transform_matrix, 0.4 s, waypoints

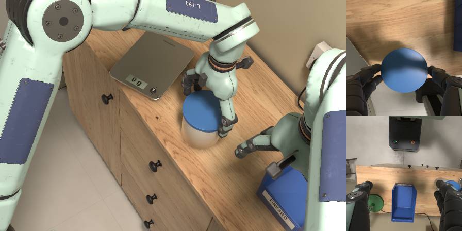R 532 21 312, 0 0 -100, 0 100 0, 152, tips 0 -92 177, 15 90 178, -15 90 178. L 619 307 126, 0 3 -100, -7 -100 -3, 114, tips 0 70 177, 15 -67 178, -15 -67 178. Camera 145 -109 999, 37 42 -83, 82 -56 9
right matrix: -1.000 0.001 0.000 0.532 0.001 1.000 0.000 0.021 0.000 0.000 -1.000 0.312; gripper: 0.152; thumb: 0.000 -0.092 0.177; index: 0.015 0.090 0.178; middle: -0.015 0.090 0.178
left matrix: 0.998 -0.070 0.004 0.619 -0.070 -0.997 0.033 0.307 0.002 -0.034 -0.999 0.126; gripper: 0.114; thumb: 0.000 0.070 0.177; index: 0.015 -0.067 0.178; middle: -0.015 -0.067 0.178

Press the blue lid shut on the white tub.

right matrix: -1.000 0.001 0.000 0.531 0.001 1.000 0.000 0.021 0.000 0.000 -1.000 0.313
left matrix: 0.998 -0.070 0.004 0.619 -0.070 -0.997 0.033 0.307 0.001 -0.034 -0.999 0.126; gripper: 0.099; thumb: 0.000 0.059 0.178; index: 0.015 -0.059 0.179; middle: -0.015 -0.060 0.179
